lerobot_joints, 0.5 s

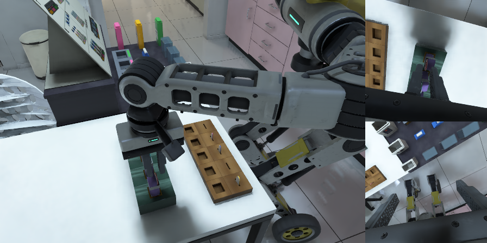R joints 145 26 -113 88 -42 98 -125, 388 -111 331, 0 0 -100, 0 -100 0, 110. L joints 115 57 -117 78 -76 88 -56, 493 398 116, -1 0 -100, 95 30 -1, 15. Torso joints 247. Base. Camera 440 732 541, -1 -75 -67, -100 2 -1
{"right_j1.pos": 145.1, "right_j2.pos": 25.9, "right_j3.pos": -113.0, "right_j4.pos": 87.9, "right_j5.pos": -42.2, "right_j6.pos": 97.6, "right_j7.pos": -124.9, "right_grip.pos": 100, "left_j1.pos": 115.0, "left_j2.pos": 57.5, "left_j3.pos": -116.7, "left_j4.pos": 77.8, "left_j5.pos": -75.8, "left_j6.pos": 88.0, "left_j7.pos": -55.7, "left_grip.pos": 14, "t1.pos": 246.5, "forward.pos": 0.0, "left.pos": 0.0, "turn_left.pos": 0.0}

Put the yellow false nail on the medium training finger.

{"right_j1.pos": 145.1, "right_j2.pos": 25.8, "right_j3.pos": -112.9, "right_j4.pos": 87.8, "right_j5.pos": -42.2, "right_j6.pos": 97.6, "right_j7.pos": -124.9, "right_grip.pos": 100, "left_j1.pos": 121.3, "left_j2.pos": 74.2, "left_j3.pos": -117.0, "left_j4.pos": 104.9, "left_j5.pos": -81.3, "left_j6.pos": 91.1, "left_j7.pos": -43.8, "left_grip.pos": 14, "t1.pos": 246.2, "forward.pos": -0.1, "left.pos": 0.0, "turn_left.pos": 0.0}
